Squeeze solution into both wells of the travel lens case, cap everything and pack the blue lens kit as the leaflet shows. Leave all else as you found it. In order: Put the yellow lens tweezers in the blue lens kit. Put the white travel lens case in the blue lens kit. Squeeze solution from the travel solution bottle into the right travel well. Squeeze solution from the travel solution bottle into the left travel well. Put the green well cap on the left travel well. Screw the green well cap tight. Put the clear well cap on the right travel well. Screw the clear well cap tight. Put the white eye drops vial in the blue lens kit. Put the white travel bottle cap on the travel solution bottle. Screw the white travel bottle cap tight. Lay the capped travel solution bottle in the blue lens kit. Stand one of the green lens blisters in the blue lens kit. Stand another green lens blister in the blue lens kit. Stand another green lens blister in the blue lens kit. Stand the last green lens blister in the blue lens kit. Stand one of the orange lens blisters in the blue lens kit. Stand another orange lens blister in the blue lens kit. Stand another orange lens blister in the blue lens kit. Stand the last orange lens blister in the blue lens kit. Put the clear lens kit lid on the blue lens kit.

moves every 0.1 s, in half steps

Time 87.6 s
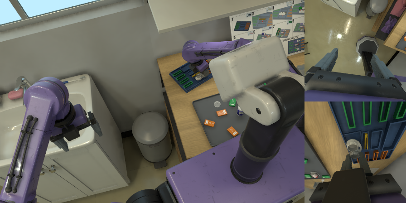C555 R533746458532593520448500585024e575661398 L426658331500600500592500539094e405643260

R502518499
R500518500
R500516500
R500512500
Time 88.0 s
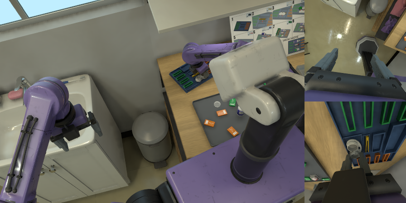C555 R533749458531593520449499586024e574663397 L426658331500600500592500539094e405643260

R500508500
hold
hold
hold
R500500500500500500505
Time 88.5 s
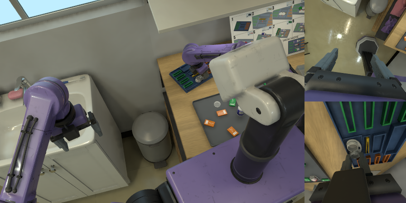C555 R533750458531593520449499586024e573664397 L426658331500600500592500539094e405643260

hold
hold
hold
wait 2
R502482499
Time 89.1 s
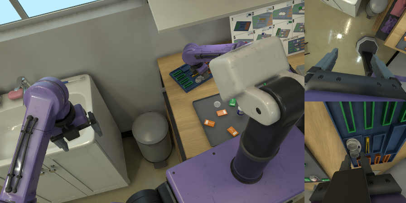C555 R533750458532593520449499586029e573664397 L426658331500600500592500539094e405643260

R503462496499500498505
R511436477500506491500
R522424449501512479500e521444501
R535438415506522466500
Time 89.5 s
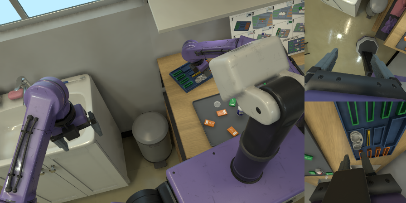C555 R535741454536591519451501587034e576656398 L426658331500600500592500539094e405643260

R544462388507526455505
R552482373510530447500
R555488369513530443504e443464483
R555490369514530442500e434472478
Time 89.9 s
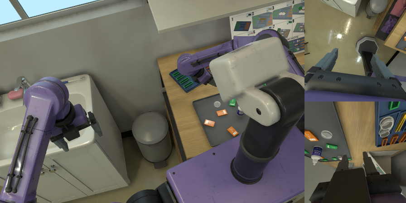C555 R543736433564575516468507594043e571647396 L426657331500600500592500539094e405643260

R552492369517526443504e420480472
R551494369519524442500e408490464
R551498374520522444500e402500458
R546512392517518452500e413520462
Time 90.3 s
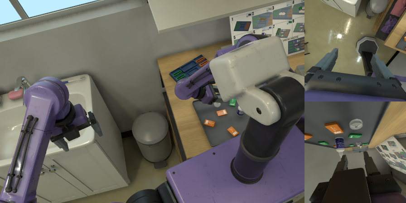C555 R552735410587547512484504599047e557644390 L426657331500600500592500539094e405643260

R540528417513514463500e433536470
R532534451508508476500e464540486
R525530477504504489505e488530497
R515518495e498514501
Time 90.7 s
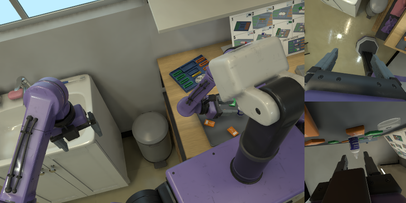C555 R558740399595531509491500600049e549650387 L426658331500600500592500539094e405643260

R506508499e498508501
R502502499500500500497
hold
hold
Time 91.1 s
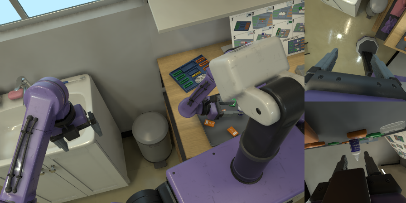C555 R559741399595531509491500600049e549651387 L426658331500600500592500539094e405643260

hold
hold
R511512504
R521522508
R533530509
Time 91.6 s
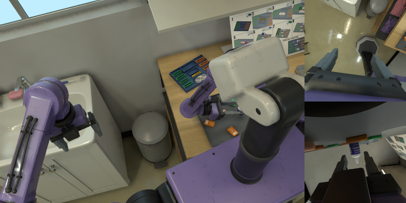C555 R561743400595531509491500600049e549652388 L426658331500600500592500539094e405643260

R538530506
R537524502
R529514501
R518506500
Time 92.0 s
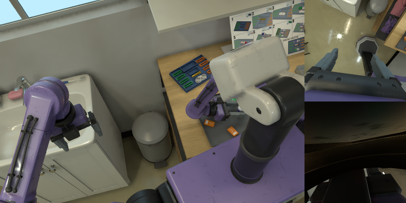C555 R568747401595531509491500600049e552655389 L426657331500600500592500539094e405643260

R509502500
hold
hold
R500500500498500501460
R500500500498500501460
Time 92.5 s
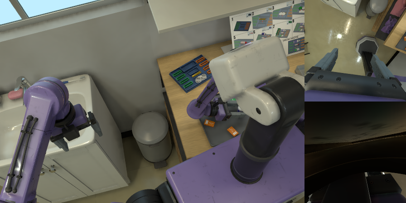C555 R568747401595531509491500600041e553655390 L426658331500600500592500539094e405643260

R500500500500500500460
hold
hold
hold
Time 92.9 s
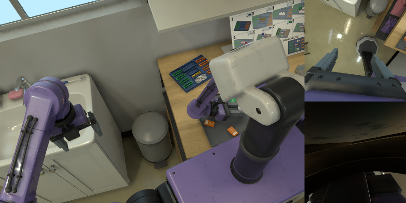C555 R568747401595531509491500600030e553655390 L426658331500600500592500539094e405643260

R500478500e511482504
R500458504496496502500
R495442527482480509500
R489442552465460515500
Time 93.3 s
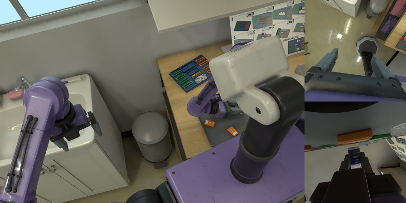C555 R568741402594533511487503599030e556649391 L426658331500600500592500539094e405643260

R484458574454438515500e587454525
R481478585450424511500e597478527
R479494590453416503500e594504526
R476500594457412494500e593516522
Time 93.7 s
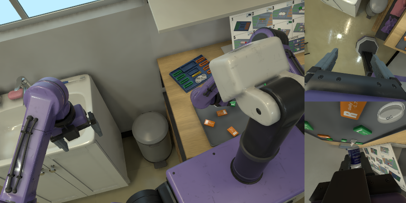C555 R565736416580547537447529580030e572644395 L426658331500600500592500539094e405643260

R475500592466410485500e581522517
R475500592473408475500e577524512
R474498590480408467500e563524507
R476498589486410458500
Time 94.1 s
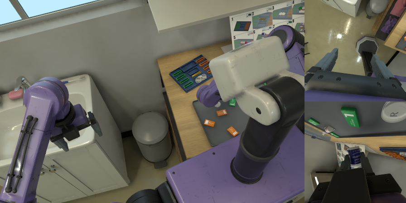C555 R560736433558548566420550533030e586648398 L426658331500600500592500539094e405643260

R476494589496414449500
R475494587504418443500
R474494585511424435500e485506501
R473496584518432431500e470512501
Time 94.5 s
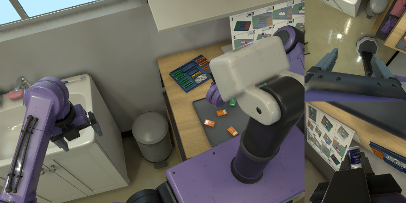C555 R556734449532533589435576495030e588648398 L426658331500600500592500539094e405643260

R477502577525442428500e454526502
R478508570529452431500e447536501
R483512552525464446500
R487512537519478462500
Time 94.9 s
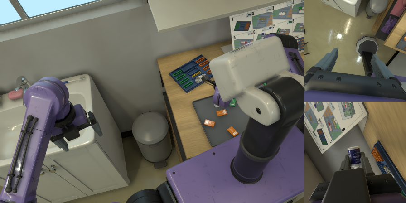C555 R552735462511509599474596494030e580654398 L426658331500600500592500539094e405643260

R493508519510488480500
hold
hold
hold
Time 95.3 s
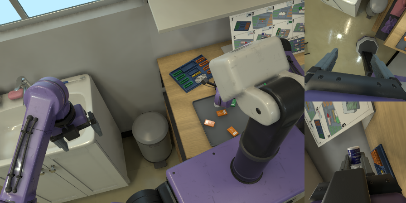C555 R551736464506504600483598498030e577656398 L426657331500600500592500539094e405643260

R500494500499500483500
R498486501499500465500
R495476503497498437500e472474493
R492470502494498418500e464462489
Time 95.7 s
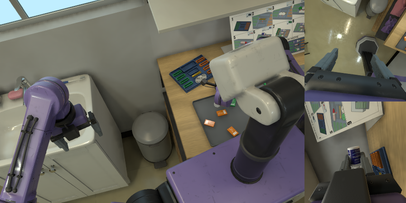C555 R551734465506503600502600497030e574654397 L426658331500600500592500539094e405643260

R483468501495498407500e452458483
R474468501494498403500e443460478
R465470501495498401500e440468476
R459472502493498401500e438472472
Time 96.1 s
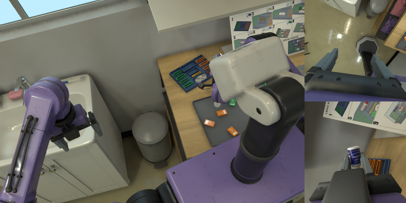C555 R547729465506503600558581493030e565647394 L426658331500600500592500539094e405643260

R454476502494496403500e437480470
R451480504494496403500e441486470
R448484503495496407500e447494472
R451490504494498414500e452500474
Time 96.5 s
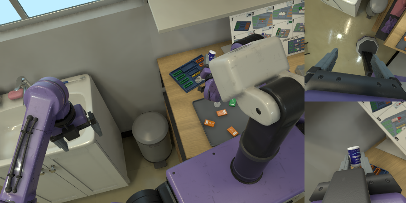C555 R538725466506503600594534493030e554644389 L426657331500600500592500539094e405643260

R461494501495498434500e464502480
R474496501496500455500
R487498500500500476500
hold
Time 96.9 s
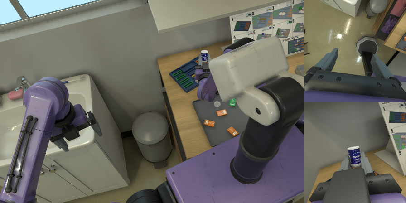C555 R532724466507504600600501493030e549644386 L426658331500600500592500539094e405643260

hold
hold
hold
hold
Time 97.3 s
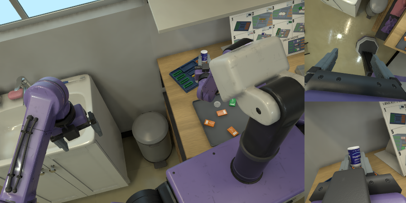C555 R532724466507503600600500493030e548645385 L426658331500600500592500539094e405643260

hold
hold
hold
R500498500
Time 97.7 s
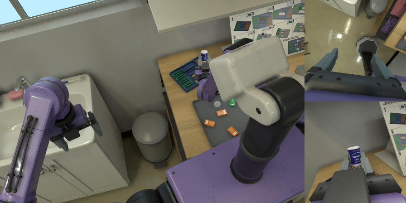C555 R532724466507503600600500493030e548645385 L426658331500600500592500539094e405643260

hold
hold
hold
R500500500
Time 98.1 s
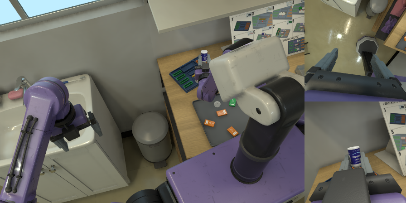C555 R532724466507503600600500493030e548644385 L426658331500600500592500539094e405643260

hold
hold
hold
hold
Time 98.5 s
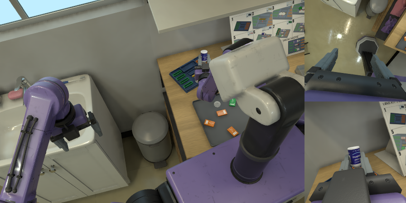C555 R532724466507503600600500493030e548644385 L426658331500600500592500539094e405643260

hold
hold
hold
hold
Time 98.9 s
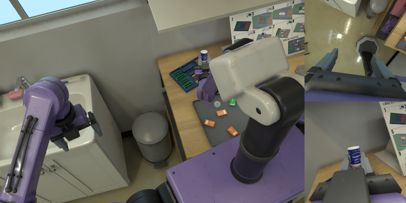C555 R532724466507503600600500493030e548644385 L426658331500600500592500539094e405643260

hold
hold
hold
hold
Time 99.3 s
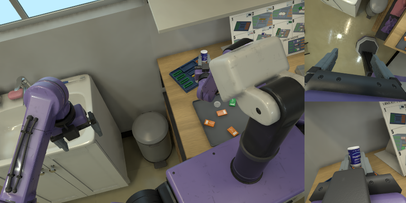C555 R532724466507503600600500493030e548644385 L426658331500600500592500539094e405643260

hold
hold
hold
hold
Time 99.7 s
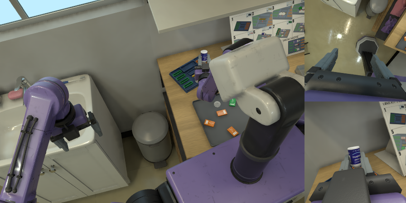C555 R532724466507503600600500493030e548644385 L426658331500600500592500539094e405643260

hold
hold
hold
hold
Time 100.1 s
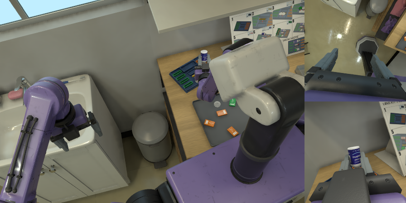C555 R532724466507503600600500493030e548644385 L426658331500600500592500539094e405643260

hold
hold
hold
hold
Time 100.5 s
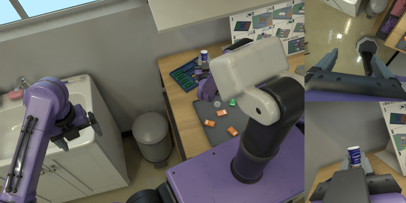C555 R532724466507503600600500493030e548644385 L426658331500600500592500539094e405643260

hold
hold
hold
hold
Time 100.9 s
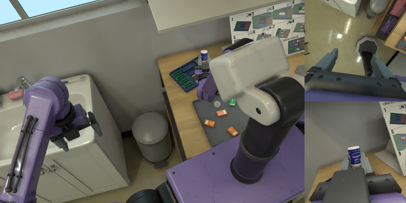C555 R532724466507503600600500493030e548644385 L426658331500600500592500539094e405643260

hold
hold
hold
hold
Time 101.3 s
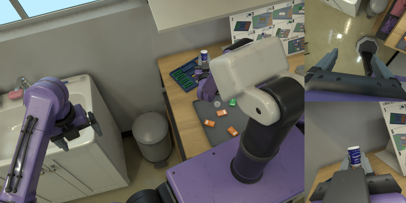C555 R532724466507503600600500493030e548644385 L426658331500600500592500539094e405643260

hold
hold
hold
hold
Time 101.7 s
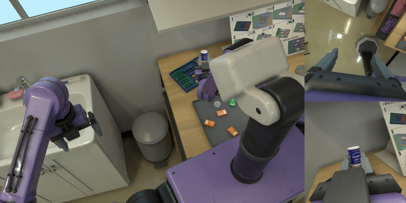C555 R532724466507503600600500493030e548644385 L426658331500600500592500539094e405643260

hold
hold
hold
hold
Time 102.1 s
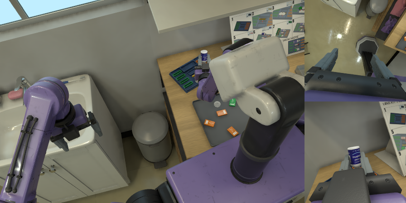C555 R532724466507503600600500493030e548644385 L426658331500600500592500539094e405643260

hold
hold
hold
hold
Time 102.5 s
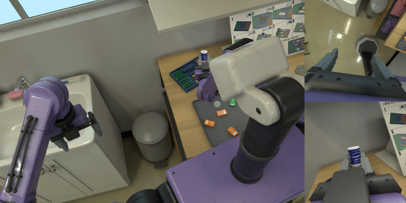C555 R532724466507503600600500493030e548644385 L426658331500600500592500539094e405643260

hold
hold
hold
hold
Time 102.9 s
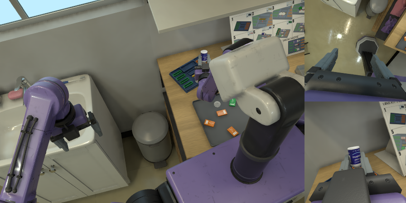C555 R532724466507503600600500493030e548644385 L426658331500600500592500539094e405643260

hold
hold
hold
hold
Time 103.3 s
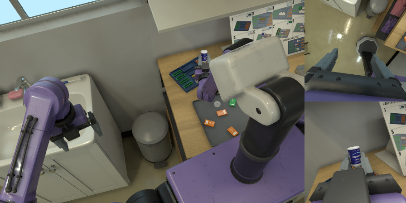C555 R532724466507503600600500493030e548644385 L426658331500600500592500539094e405643260

hold
hold
hold
hold
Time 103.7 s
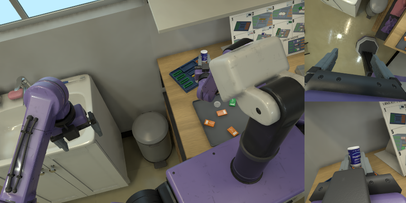C555 R532724466507503600600500493030e548644385 L426658331500600500592500539094e405643260

hold
hold
hold
hold
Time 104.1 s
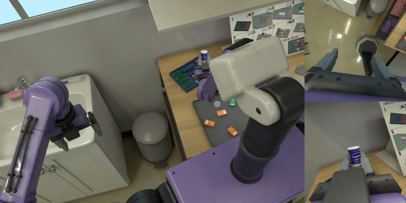C555 R532724466507503600600500493030e548644385 L426658331500600500592500539094e405643260

hold
hold
hold
hold
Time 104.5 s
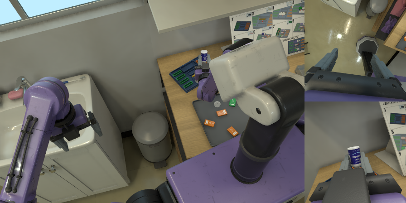C555 R532724466507503600600500493030e548644385 L426658331500600500592500539094e405643260

hold
hold
hold
hold
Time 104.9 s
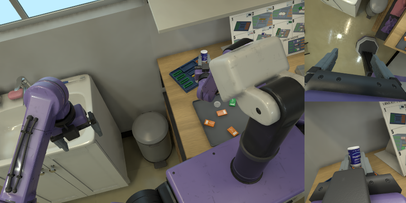C555 R532724466507503600600500493030e548644385 L426658331500600500592500539094e405643260

hold
hold
hold
hold
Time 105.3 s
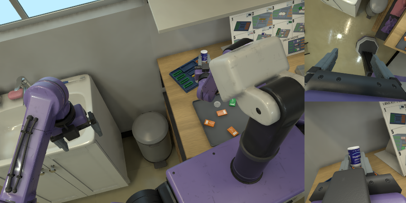C555 R532724466507503600600500493030e548644385 L426658331500600500592500539094e405643260

hold
hold
hold
hold
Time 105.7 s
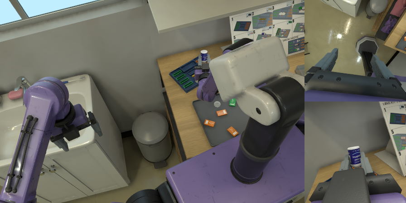C555 R532724466507503600600500493030e548644385 L426658331500600500592500539094e405643260

hold
hold
hold
hold
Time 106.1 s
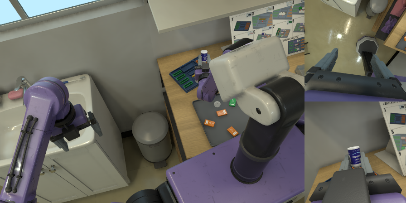C555 R532724466507503600600500493030e548644385 L426658331500600500592500539094e405643260

hold
hold
hold
hold
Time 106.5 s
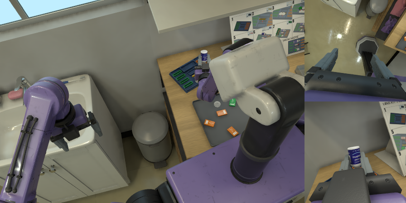C555 R532724466507503600600500493030e548644385 L426658331500600500592500539094e405643260

hold
hold
hold
hold
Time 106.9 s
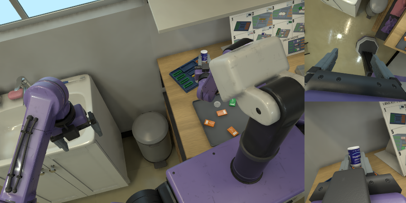C555 R532724466507503600600500493030e548644385 L426658331500600500592500539094e405643260

hold
hold
hold
hold
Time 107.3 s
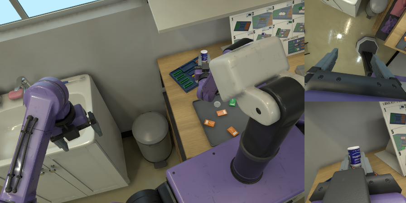C555 R532724466507503600600500493030e548644385 L426658331500600500592500539094e405643260

hold
hold
hold
hold
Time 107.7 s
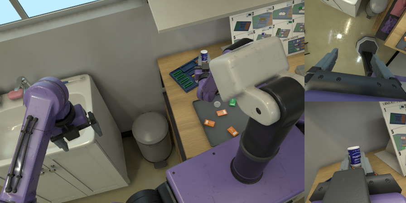C555 R532724466507503600600500493030e548644385 L426658331500600500592500539094e405643260

hold
hold
hold
hold
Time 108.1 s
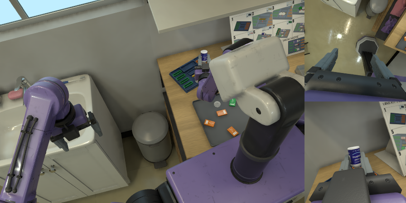C555 R532724466507503600600500493030e548644385 L426658331500600500592500539094e405643260

hold
hold
hold
hold
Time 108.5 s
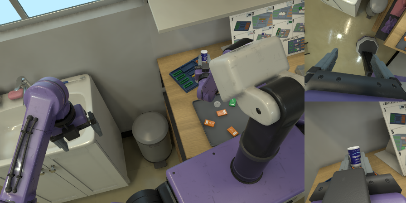C555 R532724466507503600600500493030e548644385 L426658331500600500592500539094e405643260

hold
hold
hold
hold
